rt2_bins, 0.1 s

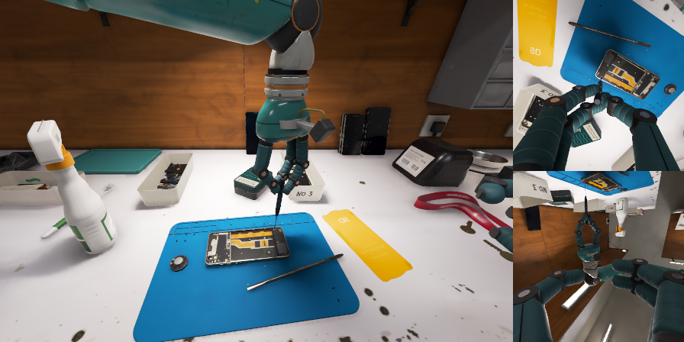R 338 -223 932, 50 87 0, -87 50 -1, 33, tips 0 -26 130, 12 25 131, -12 24 131. L 485 -45 864, 0 0 -100, -51 86 0, 0, tips 0 9 145, 12 -7 147, -12 3 143. Base. Head -1 29. Camera 199 -1 1047, 88 -1 -48, -1 -100 0

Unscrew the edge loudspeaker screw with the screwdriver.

0 128 128 128 128 128 128 187 128 128 128 128 128 128 128 128 128 128 128 127 128 128 128 255 128 128 128 128 128 128 128 128 128 128 128 128 128 128
